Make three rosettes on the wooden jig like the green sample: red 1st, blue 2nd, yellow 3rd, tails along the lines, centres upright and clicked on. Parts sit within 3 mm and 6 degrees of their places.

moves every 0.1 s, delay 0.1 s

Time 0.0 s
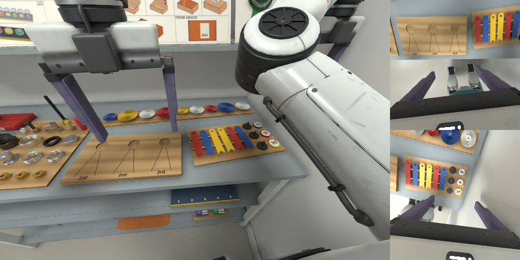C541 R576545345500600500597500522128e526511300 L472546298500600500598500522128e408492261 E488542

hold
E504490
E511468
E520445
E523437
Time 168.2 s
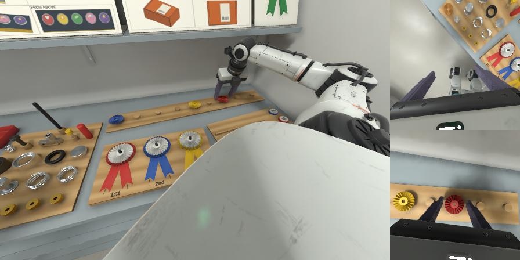C545 R537597405490593536597500525073e596542328 L409545237500600500535500594128e401497165 E448546

R500503500
hold
hold
R500500500500500500486
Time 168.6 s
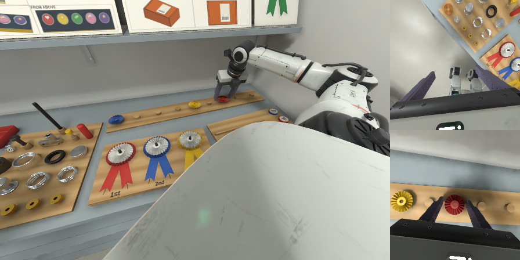C545 R537598405490593536597500525073e596542328 L409545237500600500535500594128e401497165 E448546

hold
hold
hold
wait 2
R499490499500500500495
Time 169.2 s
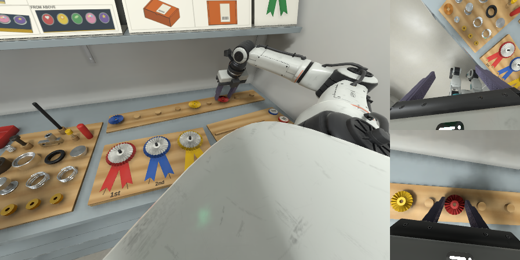C545 R537598405490593536597500525063e596542328 L409545237500600500535500594128e402497165 E448546

R497480497
R490476491
R481479484
R470486476
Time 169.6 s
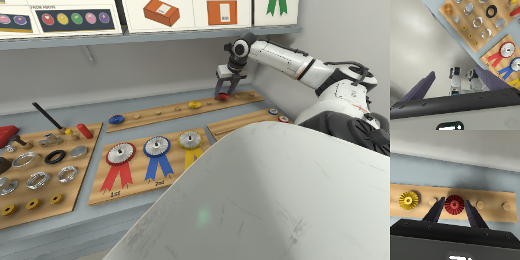C545 R535591403490593536597501525063e596541328 L409545237500600500535500594128e401497165 E448546

R463493469
R460498466
R459500465
R459500465
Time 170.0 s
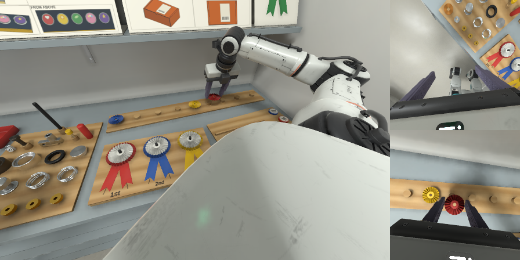C545 R520587390491592537597500525063e592539332 L409545237500600500535500594128e401497165 E448546

R459500465
R459500465
R459501465e469485518 Le500500500
R459501465
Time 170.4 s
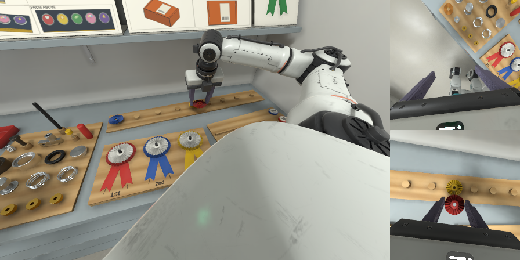C545 R502587375491592537597500525063e582535339 L409545237500600500535500594128e402497165 E448546

R459499465
R459500464
R459500465e453483512
R459500465e451483509
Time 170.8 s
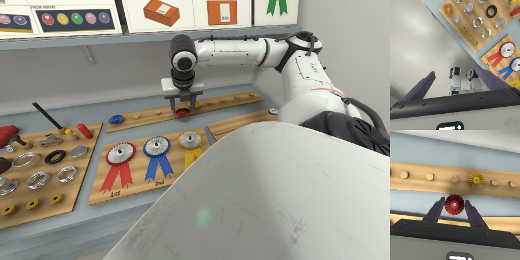C545 R484587359491593537597500525063e564527346 L409545237500600500535500594128e401497165 E448546

R459500465e448485505
R459501465e446488501
R459500465e447489497
R459499465e447491493
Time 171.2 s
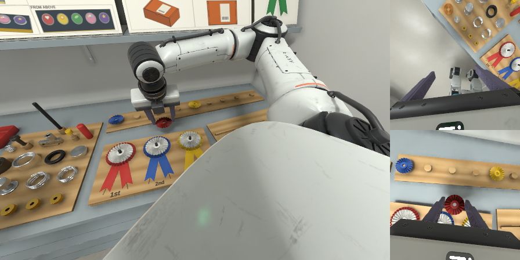C545 R466587344491593537597499525063e541520349 L409545237500600500535500594128e402497165 E448546

R459500465e449493490
R459500465e449495486
R460500466e452496483
R464502469e458499482
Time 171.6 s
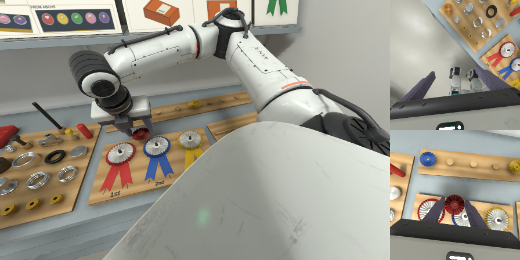C545 R448587328491593537597499525063e517517344 L409545237500600500535500594128e402497165 E448546

R469504474e466501483
R479506483
R489507491
R496506497
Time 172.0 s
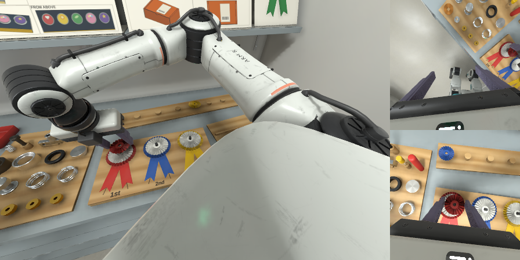C545 R435589317491593537597500525063e501517336 L409545237500600500535500594128e402497165 E448546

R499505499
hold
R500501500
hold
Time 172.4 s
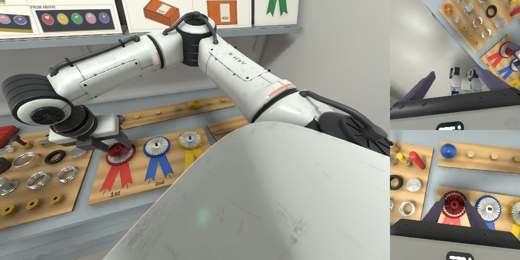C545 R434591316490593536597500525063e500518336 L409545237500600500535500594128e402497165 E448546

R500501500
hold
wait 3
R500501500
R500502500
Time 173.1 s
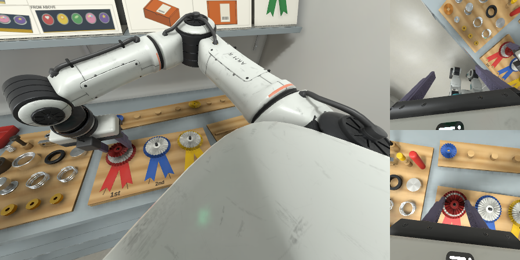C545 R434591316490593536597500525063e500518336 L409545237500600500535500594128e402497165 E448546

R500504500
R500506500
R500506500
R500505500
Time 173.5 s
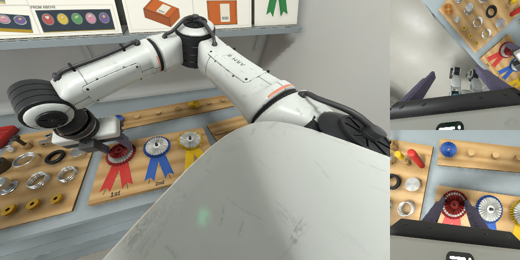C545 R434593316491593536597500525063e499519336 L409545237500600500535500594128e402497165 E448546

R500504500
hold
hold
R500500500500500500510
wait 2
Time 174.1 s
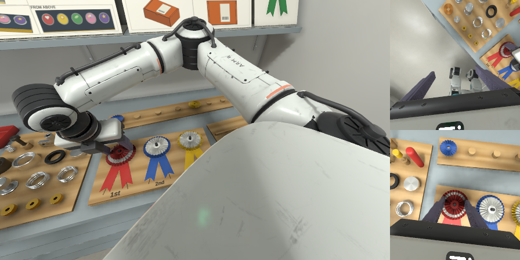C545 R434595316490593537597500525063e499520336 L409545237500600500535500594128e402497165 E448546

hold
hold
hold
hold
R500494500
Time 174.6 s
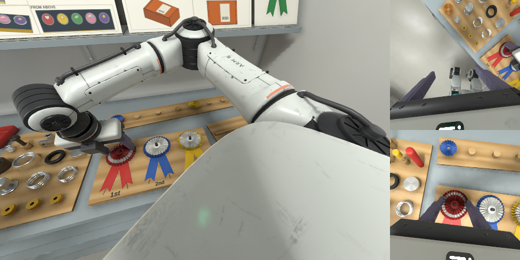C545 R434595316490593537597500525073e499520336 L409545237500600500535500594128e402497165 E448546

R499486502
R494483511499500500500
R488485524498500499500
R482491536497500499500e504499502
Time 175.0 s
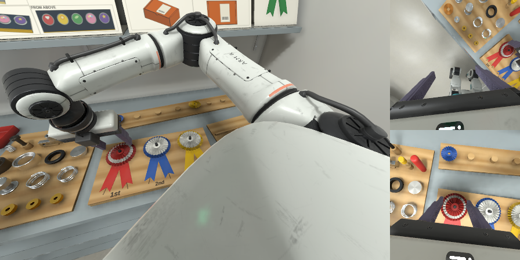C545 R432589319491593536597500525073e500519336 L409545237500600500535500594128e401497165 E448546

R477496543496500499500e501502501
R475499546496500499500
R475501546497499499500
R475502546497499500500
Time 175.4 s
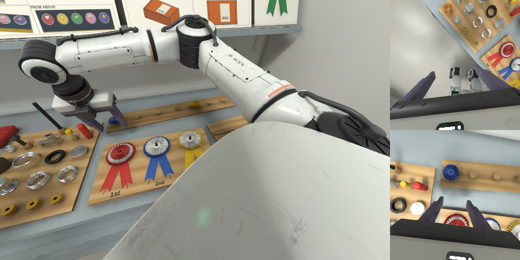C545 R422587338493595530597499525073e500520336 L409545237500600500535500594128e402497165 E448546

R475502545497500500500
R477506542497500500500
R480511535498500500500
R486512524
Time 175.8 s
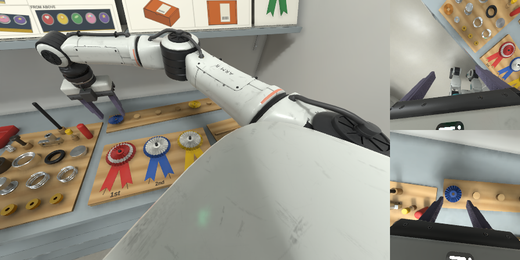C545 R412589357494597524597500525073e492525331 L409545237500600500535500594128e402497165 E448546

R492512513500500500500
R497510506
R498507502
R499504500
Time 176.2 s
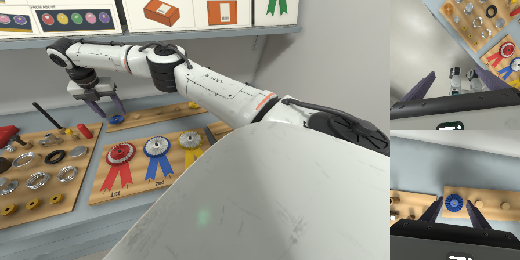C545 R409594362495597523597500525073e485530326 L409545237500600500535500594128e402497165 E448546

hold
hold
R500501500
hold
hold
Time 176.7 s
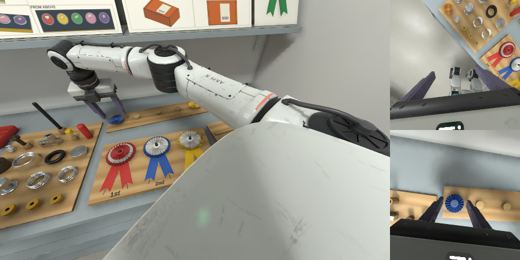C545 R409594362494597523597500525073e485530326 L409545237500600500535500594128e401497165 E448546

hold
R500505500
R500509500
R500509500
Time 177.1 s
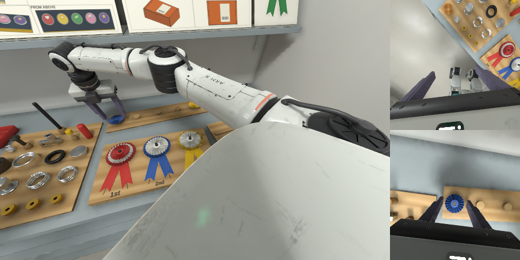C545 R409596362494597523597500525073e485531326 L409545237500600500535500594128e401497165 E448546

R500506500
hold
hold
R500500500500500501486
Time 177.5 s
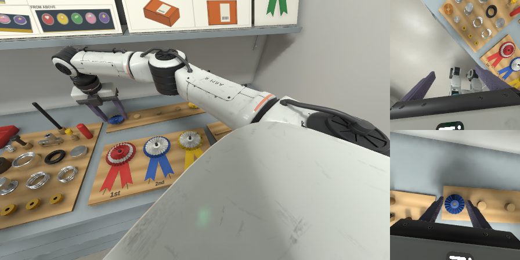C545 R409598362494597523597500525073e485532326 L409545237500600500535500594128e402497165 E448546

hold
hold
hold
hold
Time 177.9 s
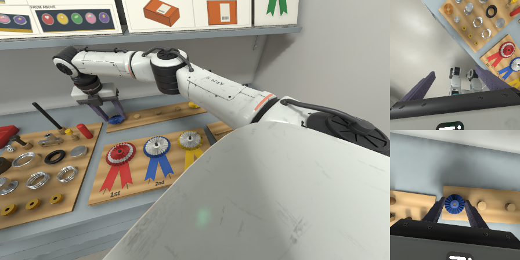C545 R409598362493597523597500525063e486532327 L409545237500600500535500594128e402497165 E448546

hold
R500500500500500500495
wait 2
R501490499
R503480498e503485502
R511476492
R522479485
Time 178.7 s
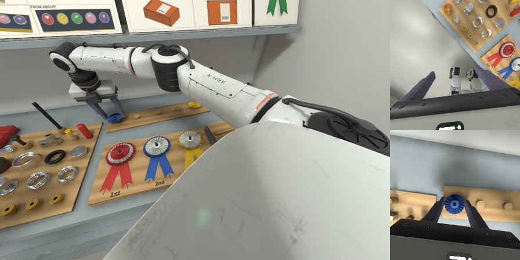C546 R409594361493597523597501525063e487529327 L409545237500600500535500594128e402497165 E448546

R532486478
R540493472499500499500
R544498469
R546500469499500499500e538494518
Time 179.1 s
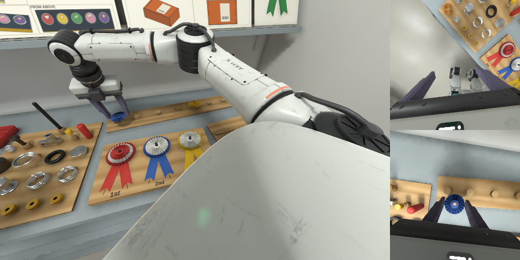C546 R422587352493597524597501525063e502523338 L409545237500600500535500594128e401497165 E448546

R546500468e536493514
R546501467e533495511
R546501468e531497509
R546501469e529498507
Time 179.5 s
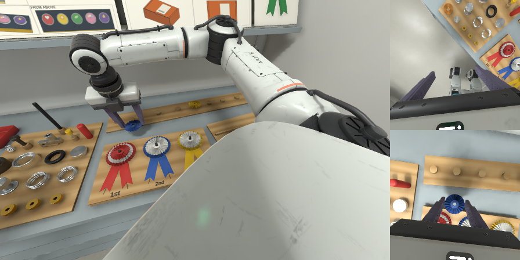C545 R442588339493597524597501526063e518520345 L409545237500600500535500594128e401498165 E448546

R542501471
R536503474
R525506482
R515507490
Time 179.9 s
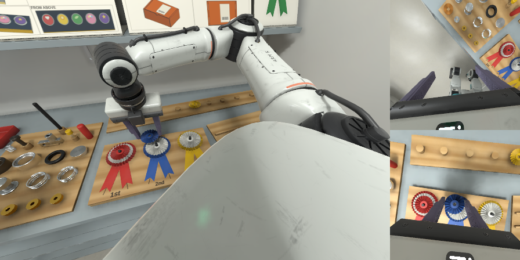C545 R460588326493597524597501526063e530520348 L409545237500600500535500594128e401498165 E448546

R507507495
R502505498
R500503500
hold
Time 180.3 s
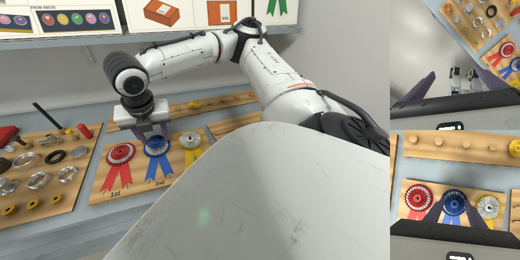C545 R464591323494597523597500525063e532522348 L409545237500600500535500594128e401498165 E448546

R500501500
hold
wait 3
R499501500
R499503500
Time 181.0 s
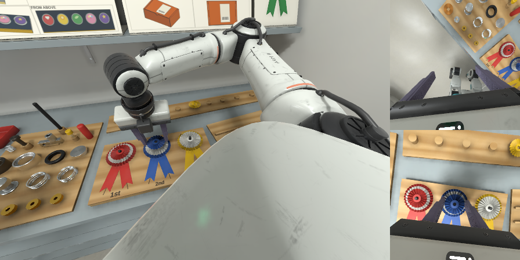C545 R464592323494597523597500525063e532522348 L409545237500600500535500594128e401498165 E448546

R500504500
R500505500
R500506500
R500506500
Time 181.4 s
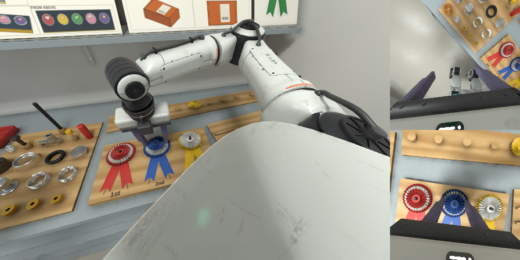C545 R464594323494597523597500525063e531523348 L409545237500600500535500594128e401498165 E448546

R500505500
hold
hold
R500500500500500500510
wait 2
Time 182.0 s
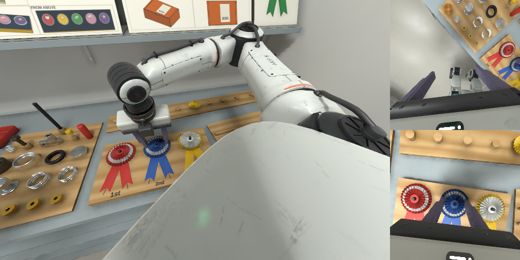C545 R464595323494597523597500525063e531524349 L409545237500600500535500594128e401498165 E448546

hold
hold
hold
hold
R500494500
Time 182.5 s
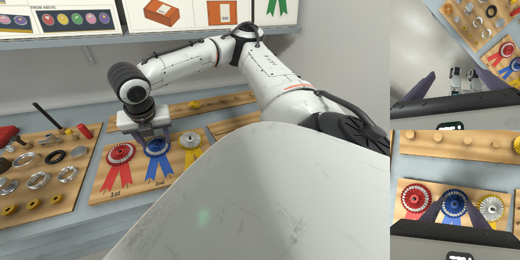C545 R464595323494597523597500525073e531524349 L409545237500600500535500594128e401498165 E448546

R501486502
R506483512
R513485526501500500500e527495501
R519490538502500500500
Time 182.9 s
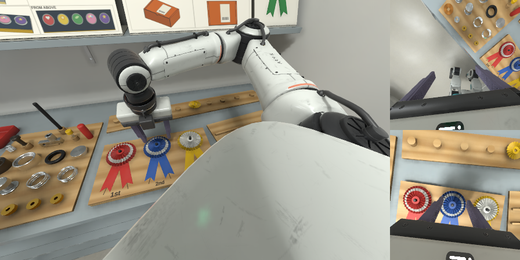C545 R466590327494597524597500525073e534522349 L409545237500600500535500594128e402498165 E448546

R523495544502500500500
R524499547502500501500
R524500548502500501500
R524500548503500500500
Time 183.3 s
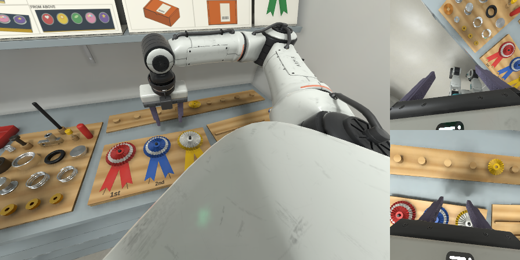C545 R476587347492596526597501526073e551524349 L409545237500600500535500594128e402497165 E448546

R524500547503500500500
R524500547503500500500e526506493
R524500548503501500500e523505493
R523500547e521504493
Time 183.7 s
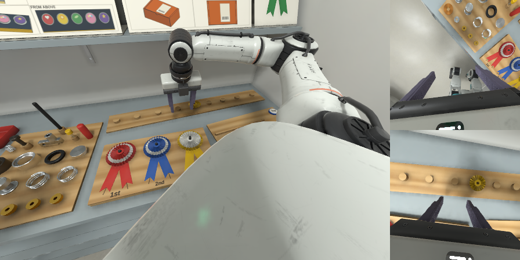C545 R486588368492595529597500526073e565529346 L409545237500600500535500594128e401498165 E448546

R524501547503500500500
R521505542
R518510535502500501500
R512512524
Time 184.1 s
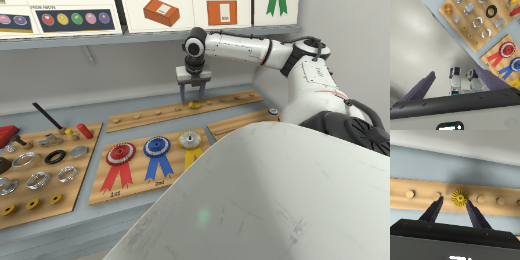C545 R496589387492595531597500526073e572531344 L409545237500600500535500594128e401498165 E448546

R506511512502500500500
R501508504
R500505501
R500503500
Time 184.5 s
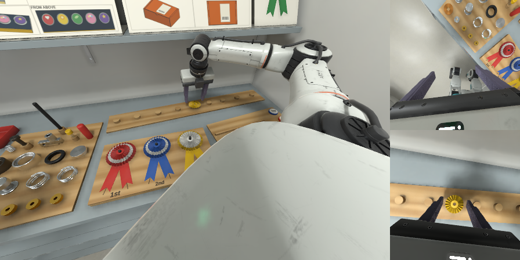C545 R498594392491594533597500526073e574533343 L409545237500600500535500594128e402498165 E448546

R500502500
hold
R500501500
hold
hold
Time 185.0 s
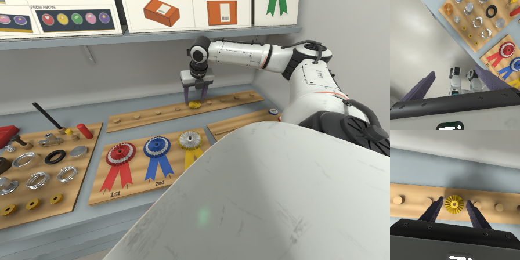C545 R498594392491594533597500526073e574533343 L409545237500600500535500594128e401497165 E448546

R500505499
R500510499
R500510500
R500506500
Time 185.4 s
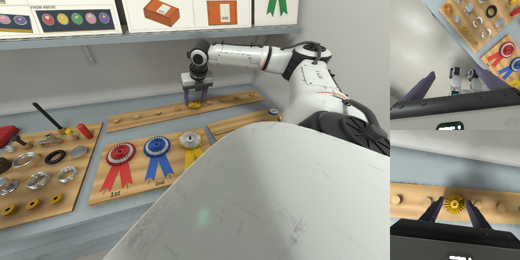C545 R498597392491594533597500526073e574533343 L409545237500600500535500594128e401497165 E448546

hold
R500501500
R500500500500501500486
hold
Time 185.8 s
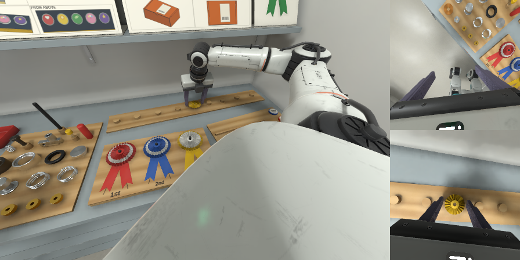C545 R498598392491594533597500526073e574534343 L409545237500600500535500594128e401497165 E448546

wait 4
R500500500500500500495
hold
hold
R500491500
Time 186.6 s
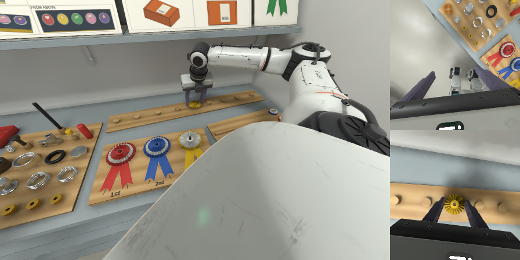C545 R498598392491594533597500525063e574534343 L409545237500600500535500594128e401497165 E448546

R500482497
R499477488500503500500
R499478477500507500500
R498485464499510500500
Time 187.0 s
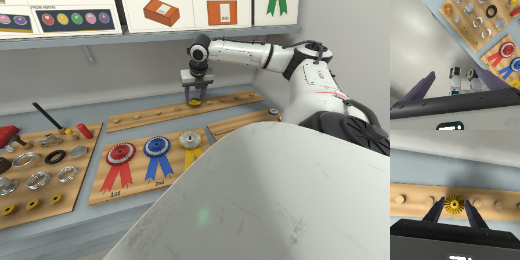C545 R498592390492594534597500523063e575533343 L409545237500600500535500594128e401497165 E448546

R497493455499512500500
R497498450500512500500
R497500449499512499500
R498500448499513499500e485491506
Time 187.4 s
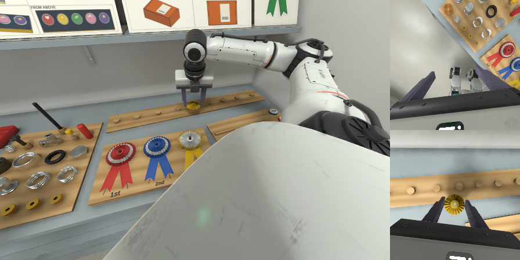C545 R497587371497594535600501507063e574532343 L409545237500600500535500594128e401497165 E448546

R497501448499513500500e481490507
R497501447499512500500e476488507
R498502448498512500500e472488507
R498503455499511500500
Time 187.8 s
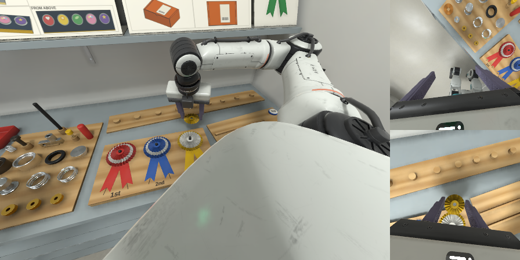C545 R496587349504594535599500488063e566528346 L409545237500600500535500594128e401497165 E448546

R498505463499509500500
R499507475499506500500
R499507487
R500507494499501500500
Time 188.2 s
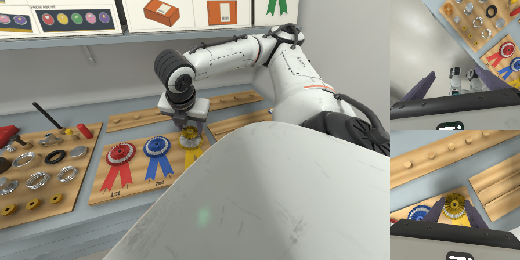C545 R496589333508594534597501474063e555524348 L409545237500600500535500594128e402497165 E448546

R500505498
R499503500499500500500
hold
hold
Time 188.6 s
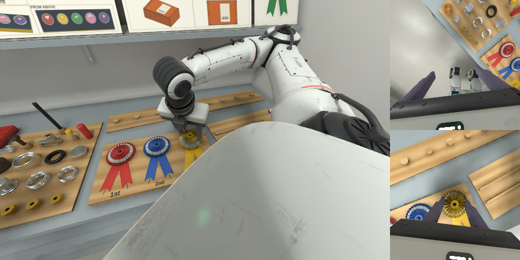C545 R495591331509594533596500474063e553525349 L409545237500600500535500594128e402497165 E448546

hold
R500500500
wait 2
R500501500
hold
R500502500
